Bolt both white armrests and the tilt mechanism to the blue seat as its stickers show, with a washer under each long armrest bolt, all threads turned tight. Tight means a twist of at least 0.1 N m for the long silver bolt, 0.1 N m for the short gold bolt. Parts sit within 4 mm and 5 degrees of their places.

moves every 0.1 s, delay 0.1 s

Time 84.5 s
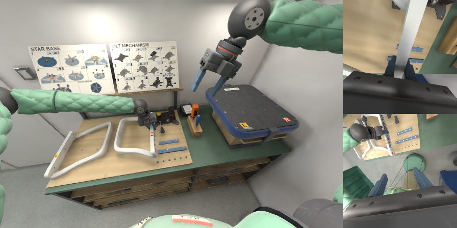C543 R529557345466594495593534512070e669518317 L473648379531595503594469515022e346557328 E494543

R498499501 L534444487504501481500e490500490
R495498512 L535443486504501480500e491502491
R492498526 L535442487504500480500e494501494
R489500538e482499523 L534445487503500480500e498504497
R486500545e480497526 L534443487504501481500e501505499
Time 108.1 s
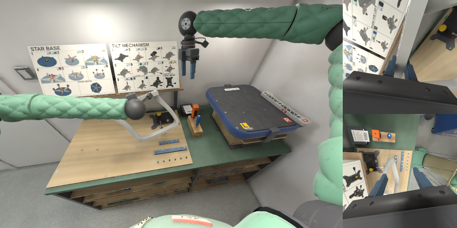C543 R517565398506598481539480410070e627507351 L451597393470539587525591468022e345557326 E494543

R441482494499513499500 L557460499508511508500e540480536
R445484494499513499500 L554462497507510508500e539480532
R459489493500511499500 L546466495506509507500e533481524
R472496492500508499500e473497509 L539470494505507505500e528484518
R489510492 L523483495503504502500e516493510
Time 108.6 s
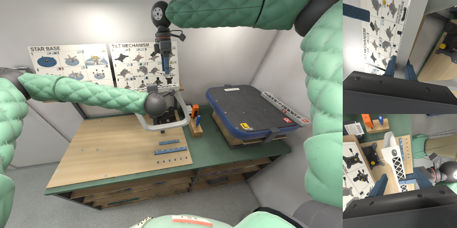C543 R491559395505597478519477404070e606499358 L478579392481524595504597476022e365545342 E494543

R498515493500501501500 Le503498502
R501515495
L500498499
hold
R500499498
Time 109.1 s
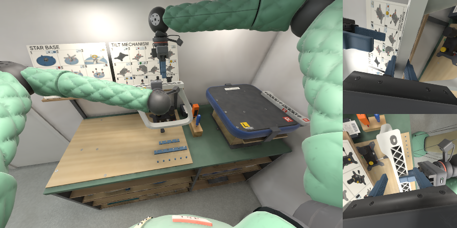C543 R490564393504597478518477404070e606500359 L480577392482523596504597478022e367543343 E494543

hold
hold
L500497498
L500497497
hold
L501497498
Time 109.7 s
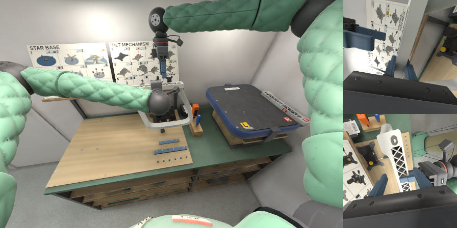C543 R491564393504597478518477404070e606501359 L480576391482523596504597478022e367543343 E494543

hold
hold
R500512495
R500524491
R500527491
R501522493
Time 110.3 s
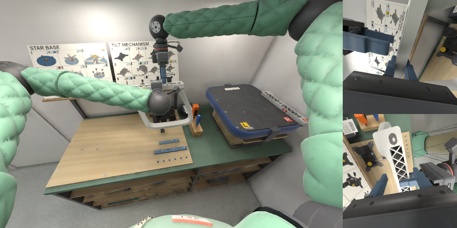C543 R490572391504597478518477404070e607504360 L480576391482523596504597478022e367543343 E494543

R501516494
R501510495
R500504497
hold
R500498499
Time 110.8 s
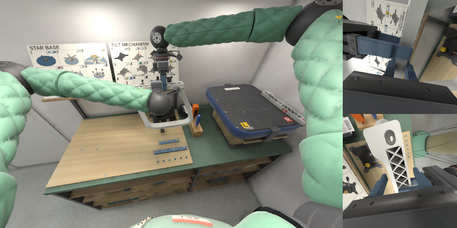C543 R491578390504597478518477404070e608507361 L480576391482523596504597478022e367543343 E494543

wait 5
R501499499
hold
R500498499
hold
R500498499500500500460
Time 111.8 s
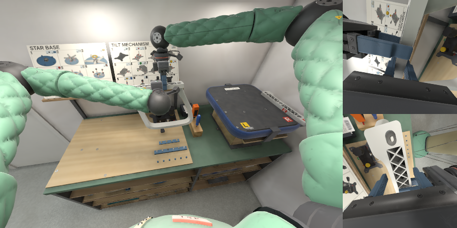C543 R491578390504597478518477404070e608507361 L480576391482523596504597478022e367543343 E494543

R500499499500500500460
R500499498500500500460e495502503
R500499499501500500460
R500498499501500500490
R500499499500500500490
